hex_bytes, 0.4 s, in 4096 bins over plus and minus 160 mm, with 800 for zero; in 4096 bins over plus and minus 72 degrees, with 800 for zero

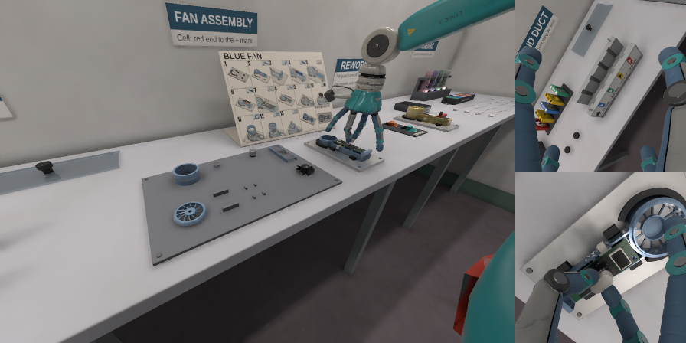R 266 197 504, -4 100 3, 79 2 62, 8, tips 0 -11 123, 76 0 122, 0 11 123, -76 0 122. L -411 -121 -168, -14 62 77, 98 -1 19, 126, tips 0 73 123, 73 0 123, 0 -73 123, -73 0 123. Base. Head -38 32. Camera 248, 0 52 85, 100 0 0

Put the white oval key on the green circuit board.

8107E484C80980883AFFF800800800800800800800800800800800800800800800800800800000800800800800800800800800800800800800800800800800800
